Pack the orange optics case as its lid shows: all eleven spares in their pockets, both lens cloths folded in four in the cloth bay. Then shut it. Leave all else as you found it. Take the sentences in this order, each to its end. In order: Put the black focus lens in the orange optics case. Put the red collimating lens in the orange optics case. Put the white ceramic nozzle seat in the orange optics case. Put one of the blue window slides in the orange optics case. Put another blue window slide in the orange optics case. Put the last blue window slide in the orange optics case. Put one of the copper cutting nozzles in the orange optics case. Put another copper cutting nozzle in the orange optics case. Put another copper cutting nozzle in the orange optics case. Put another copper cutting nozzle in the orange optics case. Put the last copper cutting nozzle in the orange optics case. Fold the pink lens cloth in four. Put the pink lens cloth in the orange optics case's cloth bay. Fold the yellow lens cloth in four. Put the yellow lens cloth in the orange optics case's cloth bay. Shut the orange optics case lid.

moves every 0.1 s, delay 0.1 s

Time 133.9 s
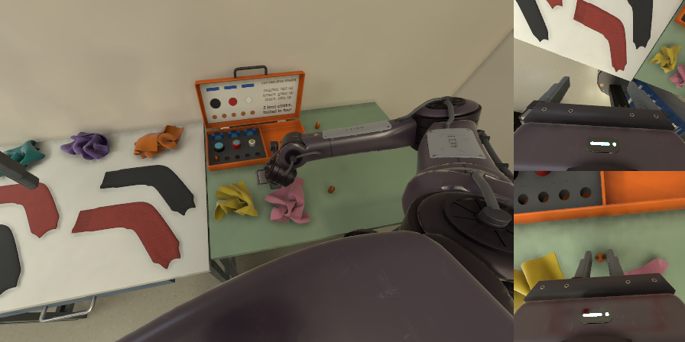C554 R510655358490587549598500519028e588564326 L395568290500600500589500545110e396493214 E474554

hold
R500499499500500500497
hold
R500499499500500500497
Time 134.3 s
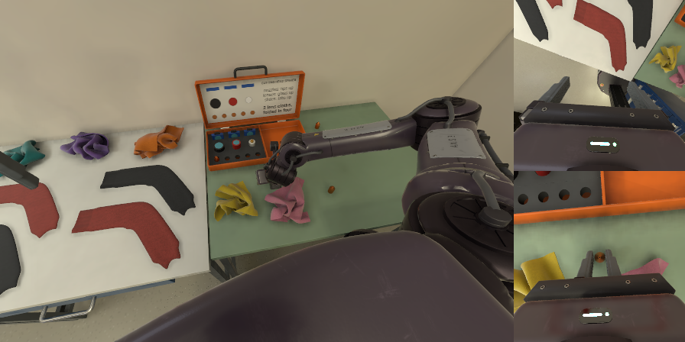C554 R510655358490587549598500519022e588564326 L395568290500600500589500545110e396493214 E474554

hold
R500500500501500500497
hold
R501500499500500500497
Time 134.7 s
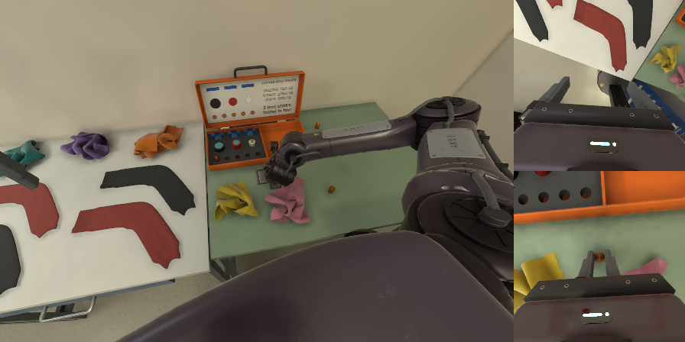C554 R510655358490586549598500519020e588564326 L395568290500600500589500545110e396493214 E474554

R501500499500500500497
R501500499500500500497
R501500499500500500497
R501500499500500500497
R501498499500500500497e497497502
R500492499500500500497
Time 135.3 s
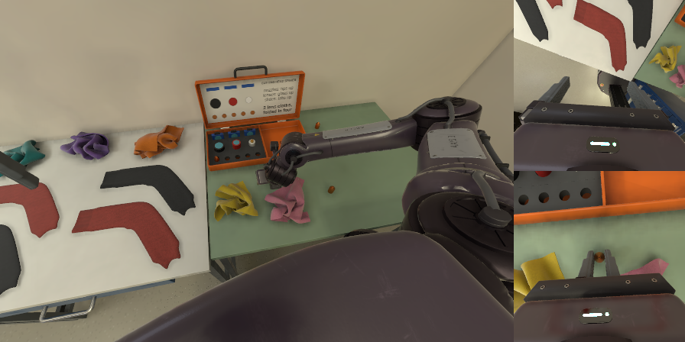C554 R510655358490586549598500519019e588564326 L395568290500600500589500545110e396493214 E474554

R499483500500500500497
R500474500500500500497
R497467501500500500497
R488470506500500500497
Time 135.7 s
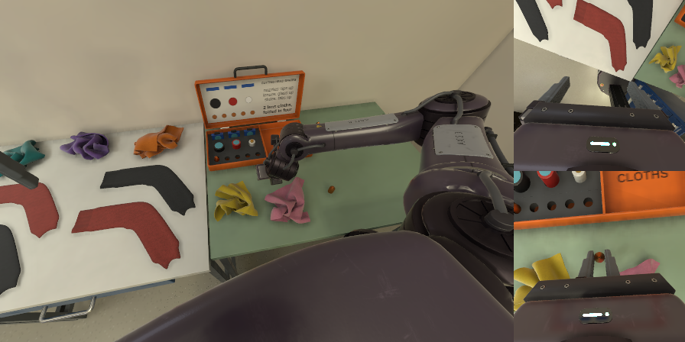C555 R510646358490587549598500519019e588561326 L395568290500600500589500545110e396493214 E474554

R478477513500500500497
R469487518
R463496520500499499500
R461499521e461501517
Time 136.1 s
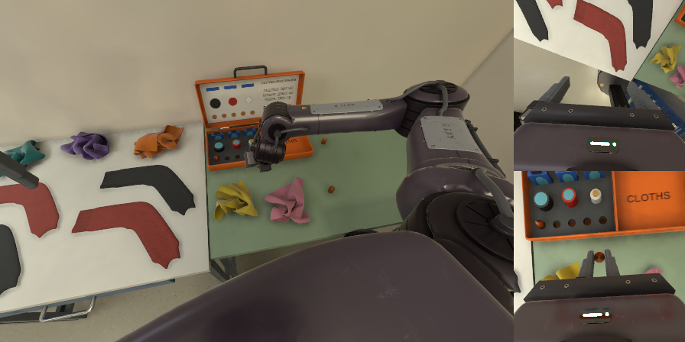C554 R499638365490587549598500519019e580559331 L395568290500600500589500545110e396493214 E474554

R461499521501499501500e462501512
R462499521501499501500e463503509
R463500520e461503507
R463501520500498500497e461502505
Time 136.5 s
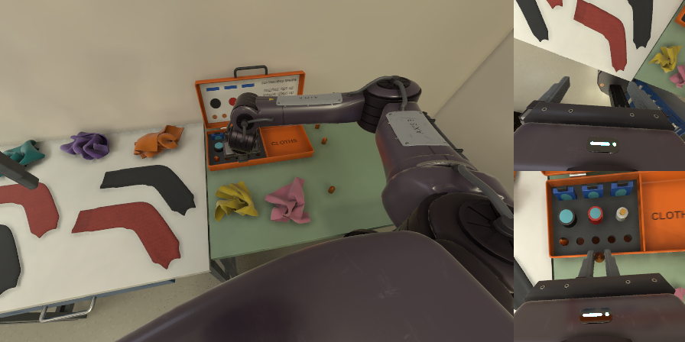C555 R482639374490587549598500521019e563560337 L395568290500600500589500545110e396493213 E474554

R465502520500498500497e464503503
R477508514e475504501
R491515506
R499515501501500501497
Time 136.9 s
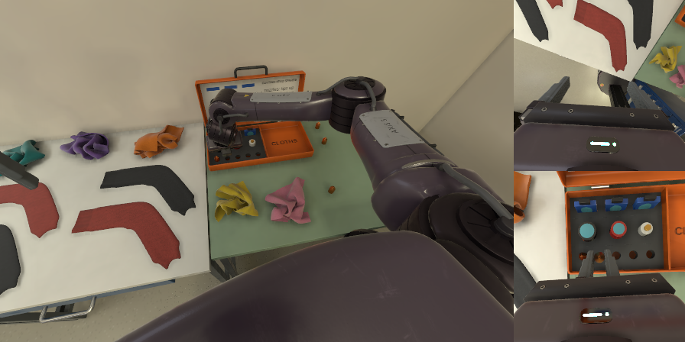C555 R469642382489587548597500522019e549561338 L395568290501600500589500545110e397493213 E474554

R501512500501500501497
R502511499500500500497
R501509499500500500497
R500506499
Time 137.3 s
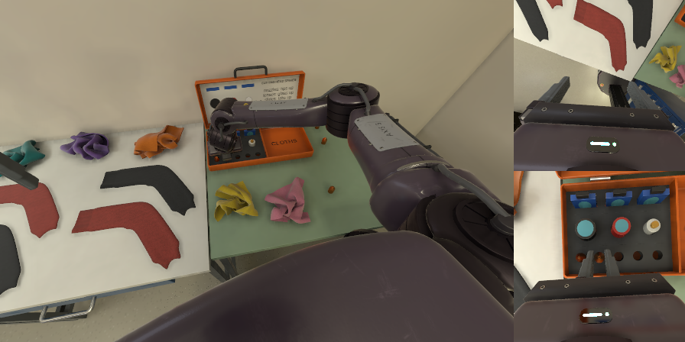C555 R469648382489587549598500522019e548564338 L395568290500600500589500545110e396493213 E474554

R501504499500500500497
hold
hold
hold
hold
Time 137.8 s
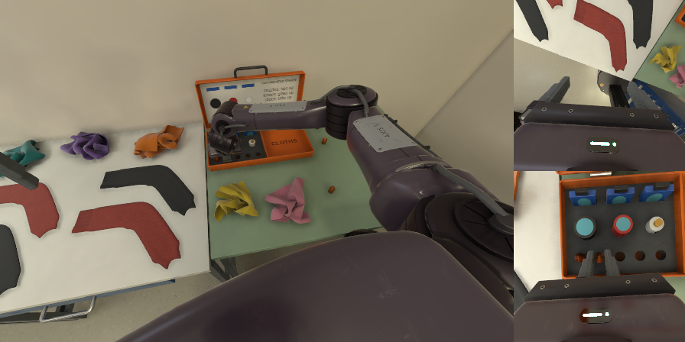C555 R469649382489587549598500522019e548565338 L395568290501600500589500545110e396493213 E474554

hold
hold
R502499500
hold
R501499499
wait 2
R501501499
R501504499
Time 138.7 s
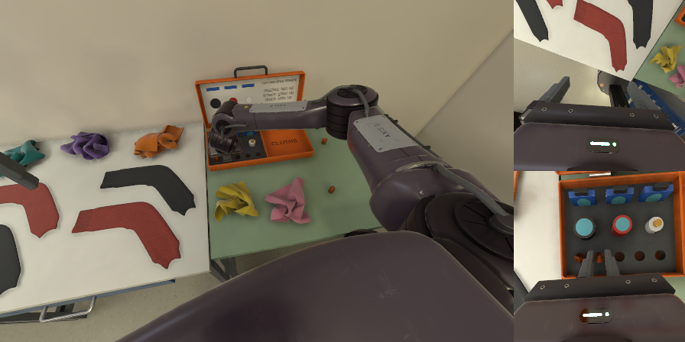C555 R469649382489587549598500522019e548565338 L395568290500600500589500545110e396493213 E474554

R501505499500500500497
R501505499500500500497
R501505499500500501497
R501504499500500501497
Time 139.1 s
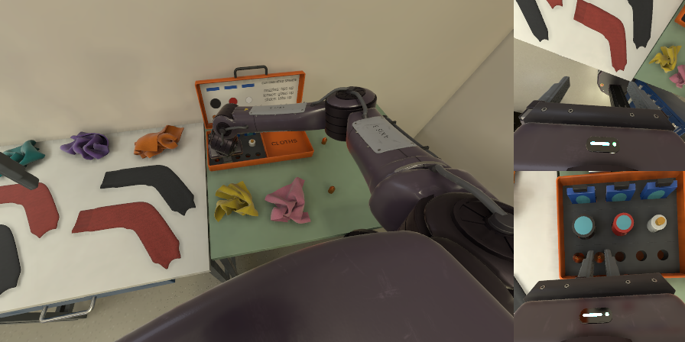C555 R469652382489587549598500522019e547566337 L395568290500600500589500545110e396493213 E474554

hold
R501500499501500500497
R501499499501500500497
hold
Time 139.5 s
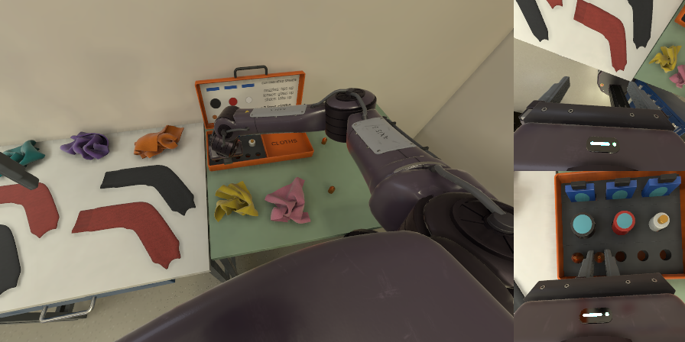C555 R469653382488586549598500522019e548566337 L395568290500600500589500545110e396493213 E474554

hold
hold
R500500499500500500511
hold
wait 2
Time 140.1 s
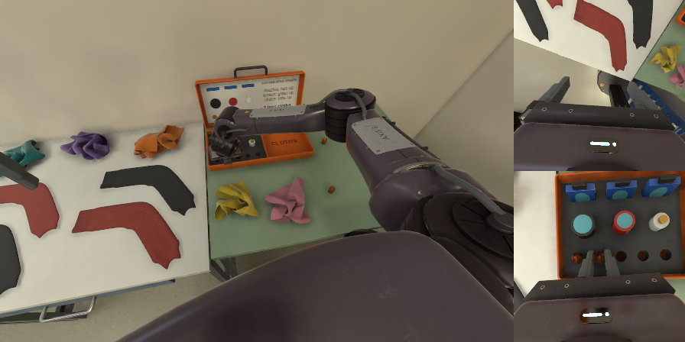C555 R469653382489586549598500522019e547566337 L395568290500600500589500545110e396493213 E474554

hold
hold
R502500500
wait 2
R502493500
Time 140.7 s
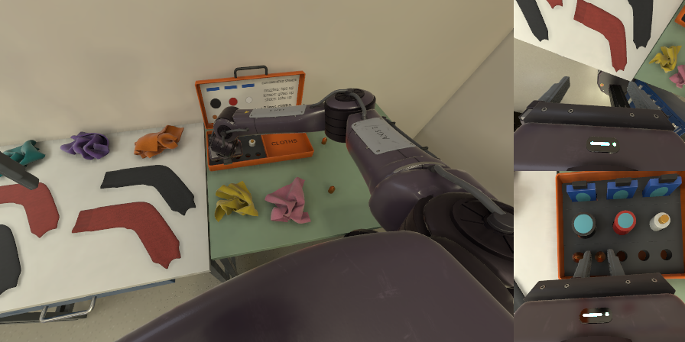C554 R469653382489586549597500522030e547566337 L395568290501600500589500545110e396493213 E474554

R502485500
R501476499
R503471498
R513472495500501500500
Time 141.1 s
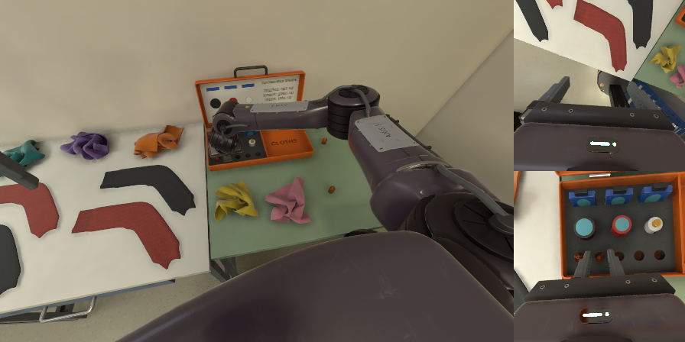C555 R469647382489586549598500522030e549564338 L395568290501600500589500545110e396493213 E474554

R525477491500502500500
R536486487499503500500
R543495485499504500500
R545498484500504500500
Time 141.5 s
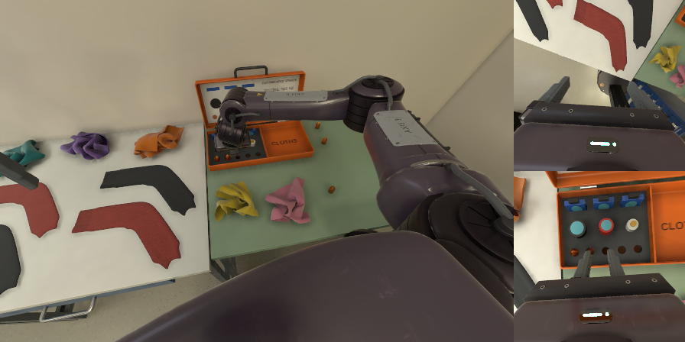C555 R479638378490587549598500520030e559560338 L395568290501600500589499545110e397493213 E474554

R545499484500504500500
R545499484500504499500
R544499483500503499500e537493487
R544498483500503500500
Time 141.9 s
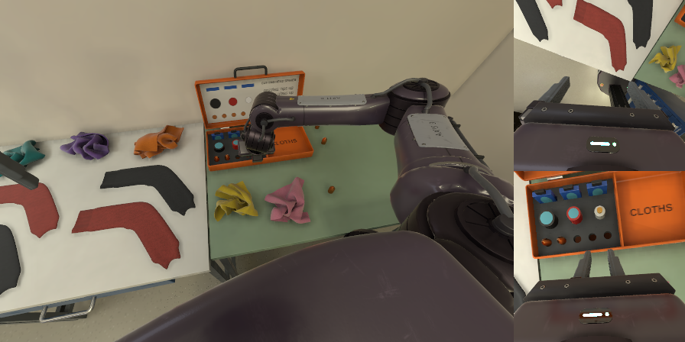C555 R498637372493586550599500514030e576559333 L395568290501600500589500545110e396493213 E474554

R545498484500504500500
R545499483499504500500
R545499483499504500500
R545498483500504500500
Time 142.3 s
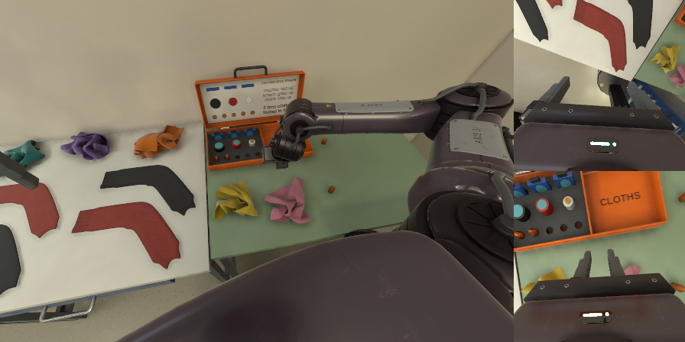C555 R518637364495587550600501508030e593556323 L395568290501600500589500545110e396493214 E474554

R544498483500503499500
R544498484500503499500
R544499484500504500500
R544501483500504500500
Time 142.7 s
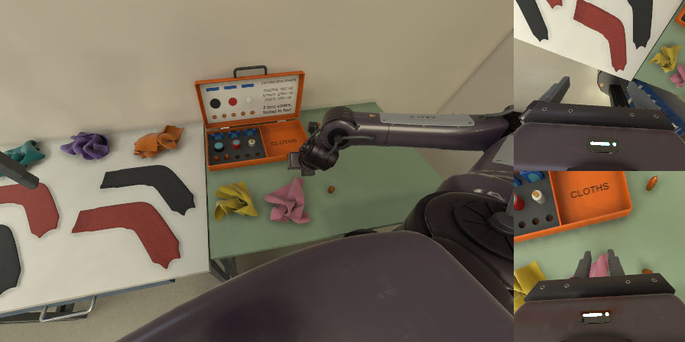C554 R538636358498587550600500503030e609553307 L395568290500600500589500545110e396493214 E474554

R542503483500504500500
R535506486500503500500
R528509489500503500503e509493470
R524512490500503500500
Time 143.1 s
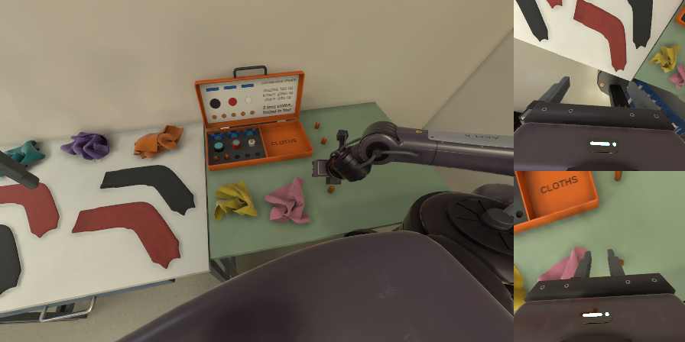C554 R556638351501587550600500497030e619547287 L395568290500600500589500545110e396493214 E474554

R523513490500502500504
R519511491500502500500
R513507494
R507504496
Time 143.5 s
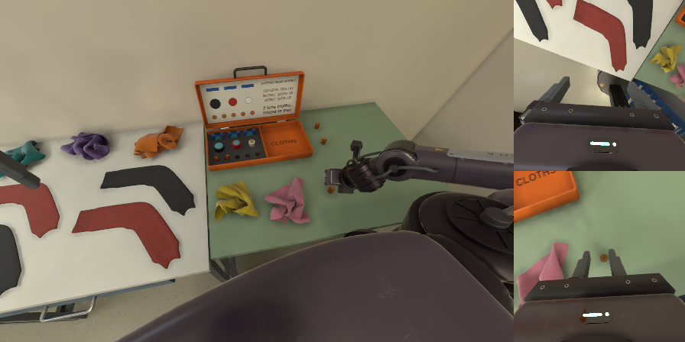C554 R565643347503587550600500493034e621544278 L395568290500600500589500545110e396494214 E474554

hold
hold
hold
hold
hold
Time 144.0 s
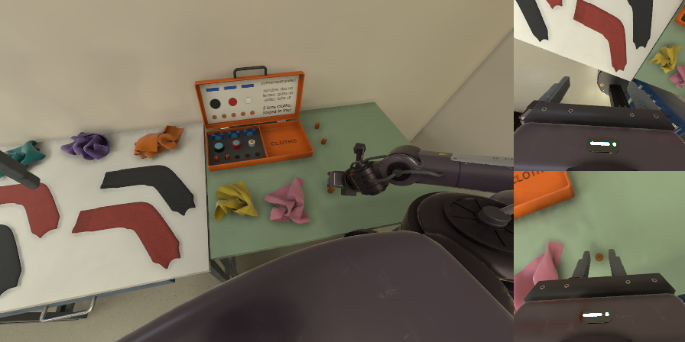C554 R567644347503587550600500493034e621543276 L395568290500600500589500545110e396494214 E474554

hold
hold
R499499498
R498499498
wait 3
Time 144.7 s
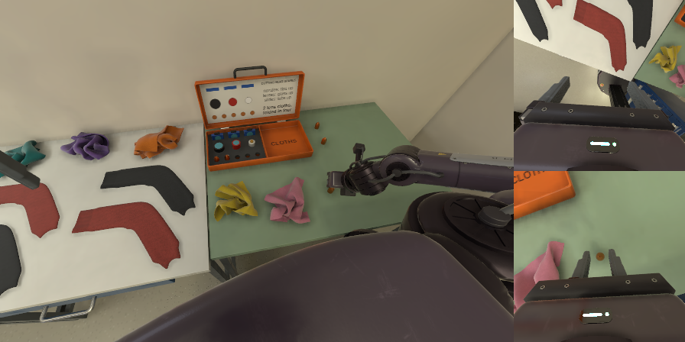C554 R567644346503587550600500493034e621543277 L395568290500600500589500545110e396494214 E474554

R500506499
R500513499
R499516499
R499515499
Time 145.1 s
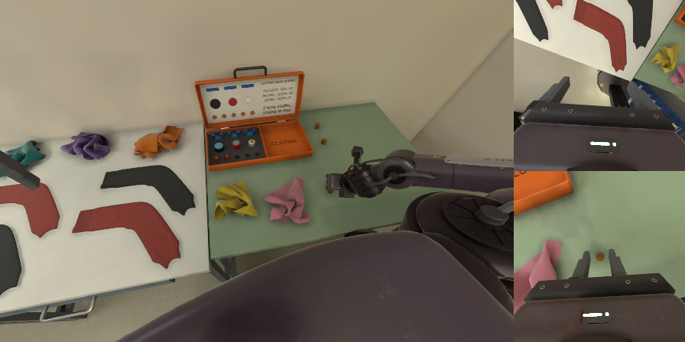C554 R567648346503587550600500493034e621544279 L395568290500600500589500545110e396494214 E474554

R499515499
R499514499
R499509498
hold
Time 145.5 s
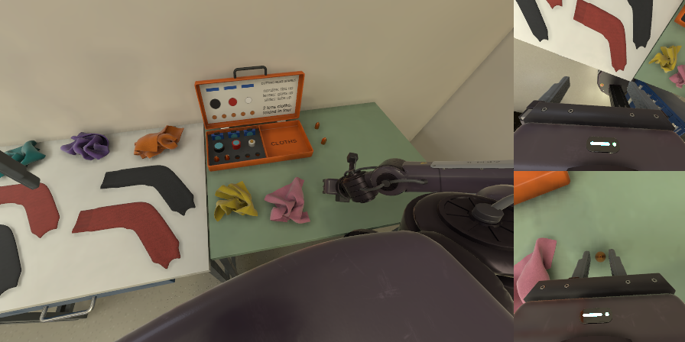C554 R566655346503587550600500493034e620545284 L395568290500600500589500545110e396494214 E474554

hold
hold
R500499499500500500497
hold
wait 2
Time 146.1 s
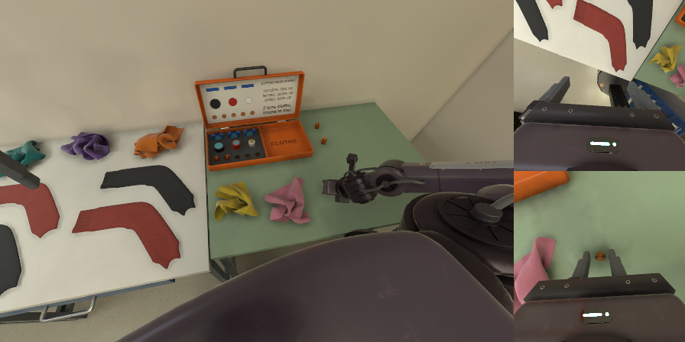C554 R566655346503587550600500493034e620546285 L395568290500600500589500545110e396494214 E474554

R500499499501500500497
R500499499501500500497
hold
R500499499500500500497
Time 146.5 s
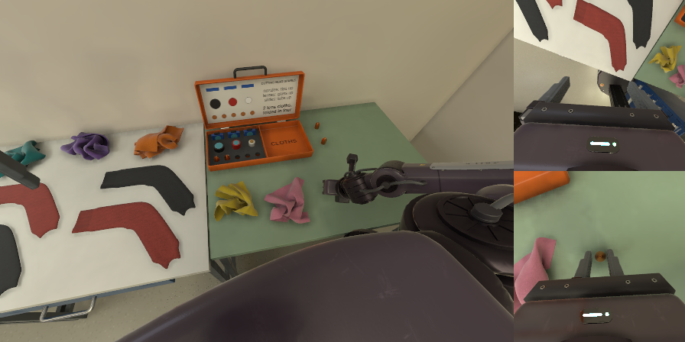C554 R566655346503586550600500493028e620546285 L395568290500600500589500545110e396494214 E474554

hold
R500499499500500500497
hold
R500499499500500500497
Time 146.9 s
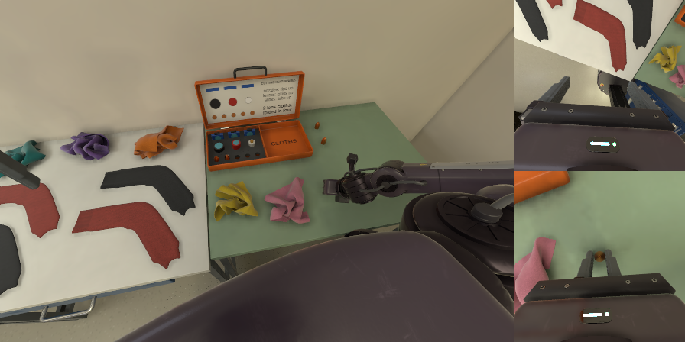C554 R566655346503587550600500493022e620546284 L395568290500600500589500545110e396494214 E474554

hold
R500499499500500500497
hold
R499499499500500500497
R499499499500500500497
R500499499500500500497
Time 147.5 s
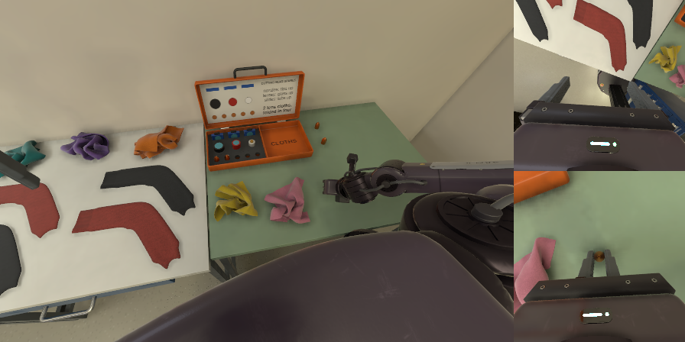C554 R566655346503587550600500493019e620546285 L395568290500600500589500545110e396494214 E474554

R500499499500500500497
R500499499501500500497
R500499499501500500497
R500500498500500500497
R500500499500500500497
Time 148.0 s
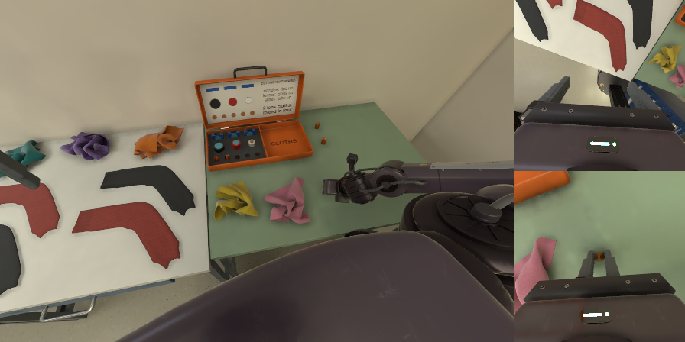C554 R566655346503586550600500493019e620545284 L395568290500600500589500545110e396494214 E474554

R500498499500500500497
R500492499500500500497
R499484499500500500497
R499475499500500500497e504499483
R497469500
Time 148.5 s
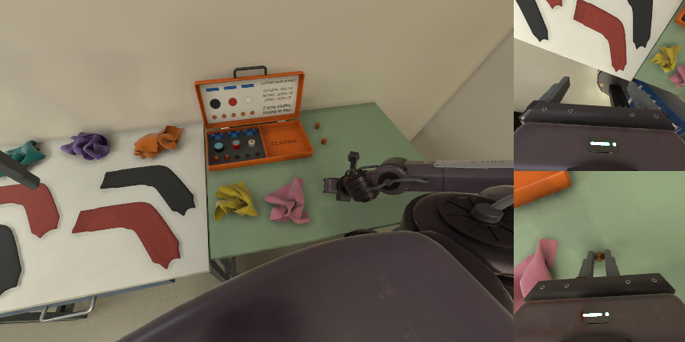C554 R566652346503587550600501493019e620545282 L395568290500600500589500545110e396494214 E474554

R489469504500499500500
R479474508500498500500
R467483513500497500500
R459492517500496499500
